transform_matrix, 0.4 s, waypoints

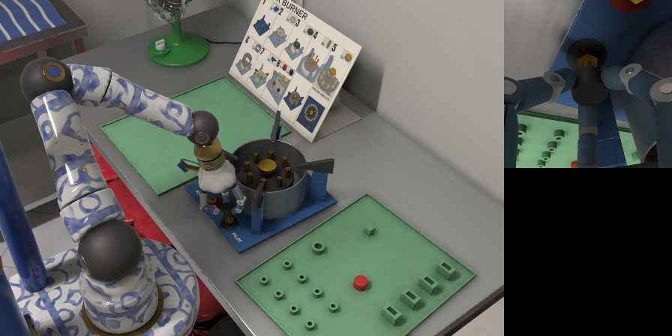R 398 143 73, 15 -11 -98, 99 -2 16, 24, tips 0 -19 145, 18 11 146, -18 10 146. Base. Camera -149 -734 1175, 42 59 -69, 82 -58 0
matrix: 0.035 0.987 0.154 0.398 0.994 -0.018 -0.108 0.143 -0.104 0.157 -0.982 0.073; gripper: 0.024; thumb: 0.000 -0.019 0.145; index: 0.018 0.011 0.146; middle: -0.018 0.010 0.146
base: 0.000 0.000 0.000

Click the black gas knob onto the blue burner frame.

matrix: 0.041 0.977 0.211 0.400 0.994 -0.020 -0.104 0.142 -0.098 0.214 -0.972 0.054; gripper: 0.009; thumb: 0.000 0.003 0.133; index: -0.012 -0.006 0.124; middle: 0.013 -0.008 0.124
